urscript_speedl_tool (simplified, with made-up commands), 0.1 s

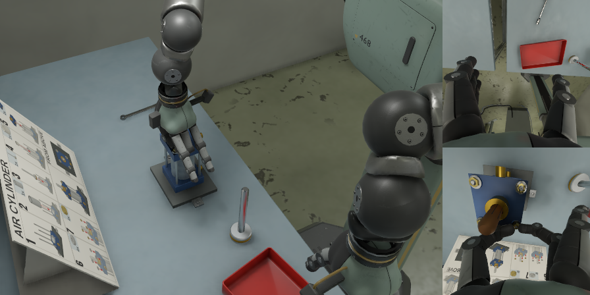R -72 840 801, 1 100 0, 63 0 -77, 4, tips 0 -12 129, 23 96 135, 0 10 131, -23 98 133. L 193 656 336, 0 100 0, -47 0 88, 126, tips 0 76 145, 23 -74 147, 0 -74 147, -23 -74 147. Base. Camera 996, 3 72 69, 100 -4 0

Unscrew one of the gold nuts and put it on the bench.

right: speedl(in_tool([0.001, 0.001, -0.008, 0.01, 0.01, -1.94]), a=5)
right: rq_move(255)
right: set_thumb([0.000, 0.000, 0.000])
right: set_index([0.000, -0.015, 0.003])
right: set_middle([0.000, -0.011, -0.002])
right: set_ring([0.000, -0.027, 0.022])
left: speedl(in_tool([0.000, 0.000, 0.000, 0.00, 0.00, 0.00]), a=5)
left: rq_move(0)
left: set_thumb([0.000, 0.000, 0.000])
left: set_index([0.000, 0.000, 0.000])
left: set_middle([0.000, 0.000, 0.000])
left: set_ring([0.000, 0.000, 0.000])
set_base([0.000, 0.000, 0.00])
